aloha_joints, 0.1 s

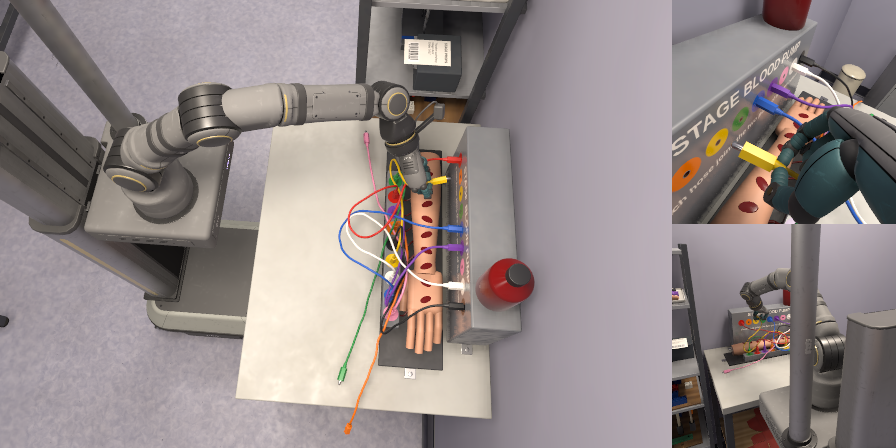R joints 5 40 26 75 121 -62 -43, 642 25 1004, 47 16 -87, 6 -99 -14, 0, tips 14 32 90, 17 46 91, 5 38 53. Torso joints 553. Base. Camera 489 -413 1901, -3 35 -94, 100 8 -1
[0.096, 0.695, 0.462, 1.301, 2.106, -1.084, -0.746, 0.00, 0.014, 0.032, 0.090, 0.017, 0.046, 0.091, 0.005, 0.038, 0.053, 0.553, 0.000, 0.000, 0.000]

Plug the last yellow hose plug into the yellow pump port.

[0.075, 0.823, 0.440, 1.179, 2.105, -1.096, -0.723, 0.00, 0.016, 0.042, 0.085, 0.018, 0.036, 0.086, 0.005, 0.038, 0.053, 0.553, 0.000, 0.000, 0.000]
